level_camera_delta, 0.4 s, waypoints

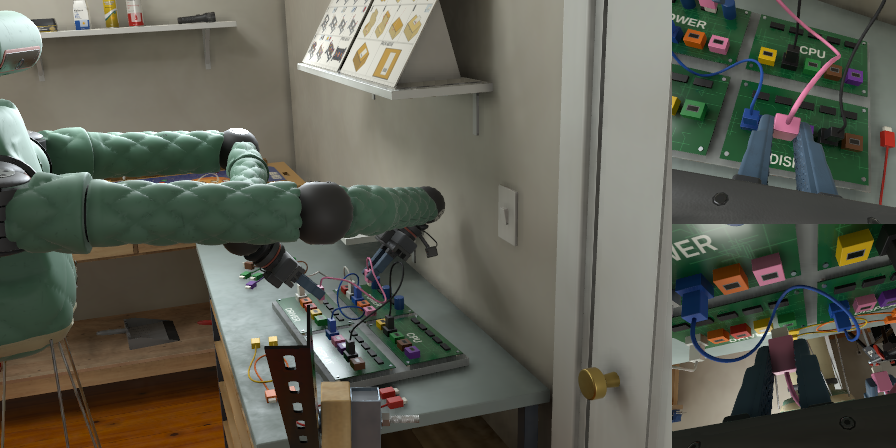R 47 613 1688, -67 71 -22, 32 0 -95, 19. L -73 584 1520, 66 71 23, 33 0 -95, 19. Base. Camera 745, -1 28 96, 100 5 0

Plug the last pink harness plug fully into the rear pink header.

R499544499500500500481 L523569503500500499481 B500500500
